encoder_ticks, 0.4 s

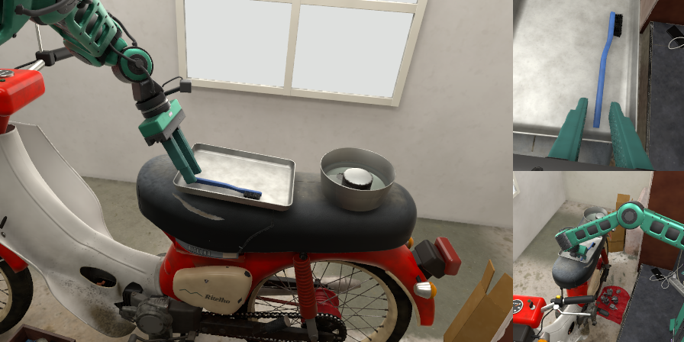R joints 13 72 31 59 67 28 47, 984 -251 623, -5 -44 -90, -99 11 0, 30. Camera 237 -408 1106, 85 1 -53, 4 -100 6
2194,2863,2395,2718,2816,2365,2581,30

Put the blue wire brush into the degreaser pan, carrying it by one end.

2196,2866,2395,2719,2811,2361,2583,30
